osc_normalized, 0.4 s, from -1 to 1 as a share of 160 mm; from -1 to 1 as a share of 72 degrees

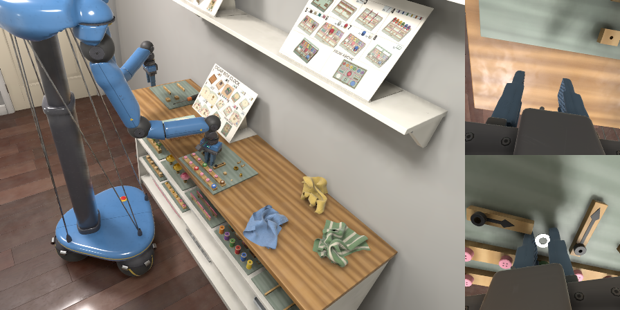R 514 -245 821, 0 0 -100, 71 -71 0, 18. L 336 472 904, 6 4 -100, 25 -97 -3, 44. Base. Camera 117 -1449 1862, 31 73 -61, 94 -32 10

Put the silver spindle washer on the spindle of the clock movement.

[0.004, 0.005, 0.068, 0.000, 0.000, 0.000, 1.00, 0.000, 0.000, 0.000, 0.000, 0.000, 0.000, 0.06, 0.000, 0.000, 0.000]
